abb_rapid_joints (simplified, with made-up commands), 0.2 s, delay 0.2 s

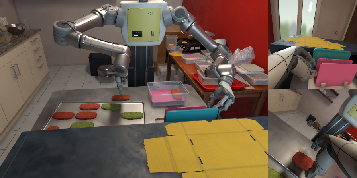R joints 72 51 -84 116 115 -84 -107, 431 -169 69, -2 0 -100, -100 -2 2, 77, tips 11 4 134, 26 98 136, 7 98 135, -11 43 71. L joints 25 49 -33 100 38 -31 70, 731 255 118, 28 -67 -68, -96 -22 -18, 14, tips 16 -35 134, 25 -66 135, 7 -66 135, -11 -43 71. Torso joints 841. Base. Camera 1420 -133 614, -87 4 -48, 5 100 -1
T_ROB_R: MoveAbsJ [71.8,51.0,-84.5,116.5,114.7,-84.4,-106.9], v10, fine, tool0;
T_ROB_R: g_MoveTo 77.1;
T_ROB_R: Set_thumb [11.0,4.3,134.2];
T_ROB_R: Set_index [25.6,97.5,135.6];
T_ROB_R: Set_middle [7.1,97.6,135.5];
T_ROB_R: Set_ring [-10.8,43.2,71.4];
T_ROB_L: MoveAbsJ [25.2,48.9,-32.7,99.9,37.8,-30.5,70.5], v10, fine, tool0;
T_ROB_L: g_MoveTo 14.4;
T_ROB_L: Set_thumb [16.0,-35.2,134.0];
T_ROB_L: Set_index [25.4,-65.6,135.3];
T_ROB_L: Set_middle [6.7,-66.1,135.5];
T_ROB_L: Set_ring [-10.8,-43.3,71.3];
Set_torso [841.2];
Set_base [0.0,0.0,0.0];

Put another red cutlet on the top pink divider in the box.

T_ROB_R: MoveAbsJ [70.4,50.1,-85.2,115.6,112.6,-83.7,-107.4], v30, fine, tool0;
T_ROB_R: g_MoveTo 77.3;
T_ROB_R: Set_thumb [10.9,4.1,134.2];
T_ROB_R: Set_index [25.6,97.7,135.6];
T_ROB_R: Set_middle [7.1,97.8,135.5];
T_ROB_R: Set_ring [-10.8,43.2,71.6];
T_ROB_L: MoveAbsJ [25.1,48.8,-32.7,100.0,37.8,-30.5,70.5], v10, fine, tool0;
T_ROB_L: g_MoveTo 14.3;
T_ROB_L: Set_thumb [16.2,-35.0,134.0];
T_ROB_L: Set_index [25.4,-65.7,135.4];
T_ROB_L: Set_middle [6.6,-66.6,134.7];
T_ROB_L: Set_ring [-10.8,-43.3,71.2];
Set_base [-0.1,-0.2,0.0];
